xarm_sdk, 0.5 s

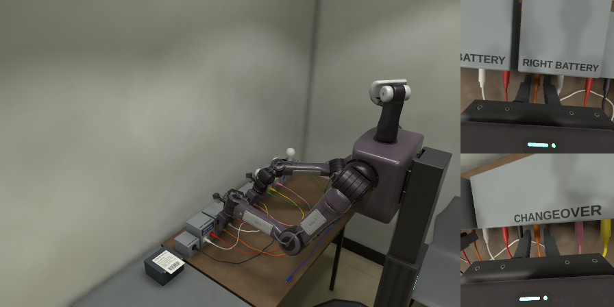R 613 69 57, 34 27 -90, 0 -96 -29, 22. L 615 250 56, 34 0 -94, 0 -100 0, 22. Base. Camera -244 1229 1132, 56 -68 -47, -77 -64 -1
right.set_servo_cartesian([613.4, 68.8, 57.1, -162.0, -18.9, -6.1])
right.set_gripper_position(171)
left.set_servo_cartesian([615.1, 250.2, 55.9, -179.9, -20.0, 0.1])
left.set_gripper_position(171)
base.move(0.0, 0.0, 0.0)

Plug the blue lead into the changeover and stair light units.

right.set_servo_cartesian([544.3, -19.6, 92.4, -165.0, -19.6, -20.0])
left.set_servo_cartesian([553.4, 252.5, 95.4, -180.0, -20.2, 12.1])
base.move(-0.1, 0.0, 0.0)
